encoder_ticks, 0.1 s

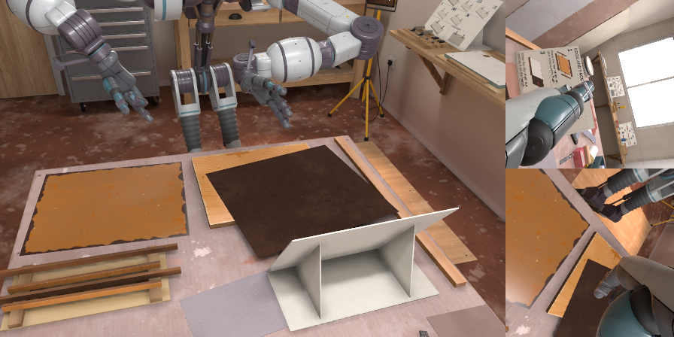R joints 16 105 -6 120 -55 50 29, 576 -403 1112, 76 25 -59, -62 52 -58, 85, tips 21 -14 152, 22 129 153, 8 54 93. L joints 93 30 -101 126 -18 -84 -152, 661 -108 1142, 65 -74 16, -74 -58 34, 35, tips 72 -128 92, 37 -177 119, 6 -189 126. Torso joints 507. Base. Camera 1673 -551 1678, -74 34 -57, 40 91 2
2234,3238,1980,3414,1422,2612,2378,85,21,-14,152,22,129,153,8,54,93,3107,2389,904,3483,1838,1093,313,35,72,-128,92,37,-177,119,6,-189,126,507,0,0,2048

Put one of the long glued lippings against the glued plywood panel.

2260,3164,1947,3375,1551,2478,2390,85,21,-14,152,23,130,153,8,54,93,3107,2389,904,3484,1838,1093,313,35,72,-128,92,38,-177,120,6,-189,126,507,0,0,2048
